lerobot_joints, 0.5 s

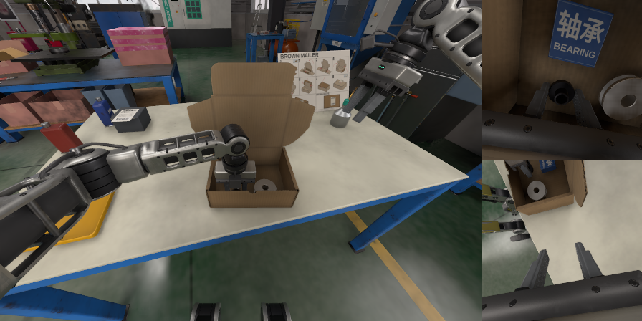R joints 90 45 -63 62 97 -109 -68, 529 -306 249, -3 34 -94, 100 0 -3, 45. L joints 70 15 -83 88 71 -91 72, 436 15 17, 0 0 -100, 1 -100 0, 40. Torso joints 337. Base. Head 0 43. Camera 123 0 450, 73 0 -68, 0 -100 0
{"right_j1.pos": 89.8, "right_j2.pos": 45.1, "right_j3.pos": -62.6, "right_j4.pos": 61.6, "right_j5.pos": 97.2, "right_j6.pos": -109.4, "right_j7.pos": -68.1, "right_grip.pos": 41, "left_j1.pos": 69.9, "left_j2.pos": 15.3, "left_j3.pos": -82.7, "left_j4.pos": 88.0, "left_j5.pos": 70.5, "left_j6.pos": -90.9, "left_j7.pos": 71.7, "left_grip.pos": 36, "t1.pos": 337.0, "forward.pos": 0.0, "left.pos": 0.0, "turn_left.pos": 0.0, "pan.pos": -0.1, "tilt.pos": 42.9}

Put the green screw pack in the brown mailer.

{"right_j1.pos": 89.8, "right_j2.pos": 45.1, "right_j3.pos": -62.6, "right_j4.pos": 61.6, "right_j5.pos": 97.2, "right_j6.pos": -109.4, "right_j7.pos": -68.1, "right_grip.pos": 41, "left_j1.pos": 70.2, "left_j2.pos": 15.3, "left_j3.pos": -82.4, "left_j4.pos": 88.2, "left_j5.pos": 70.8, "left_j6.pos": -91.4, "left_j7.pos": 71.8, "left_grip.pos": 48, "t1.pos": 337.0, "forward.pos": 0.0, "left.pos": 0.0, "turn_left.pos": 0.0, "pan.pos": 0.1, "tilt.pos": 42.8}
